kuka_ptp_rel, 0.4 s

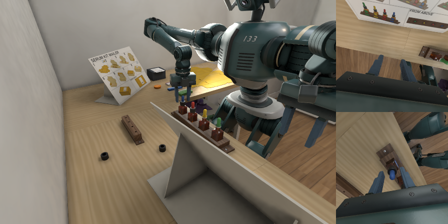R joints 110 38 -111 135 -85 73 23, 296 -118 103, 0 0 -100, -94 33 0, 44. L joints 93 92 -74 132 102 -104 42, 292 362 194, 1 0 -100, 0 -100 0, 47. Torso joints 363. Base. Camera 708 501 454, -41 -77 -49, -87 49 -4

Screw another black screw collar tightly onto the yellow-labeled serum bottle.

R: PTP_REL {A1 5.39, A2 -0.27, A3 5.63, A4 -3.08, A5 9.93, A6 4.11, A7 -10.61}
L: PTP_REL {A1 0.03, A2 -0.10, A3 0.04, A4 -0.08, A5 0.04, A6 -0.09, A7 0.03}
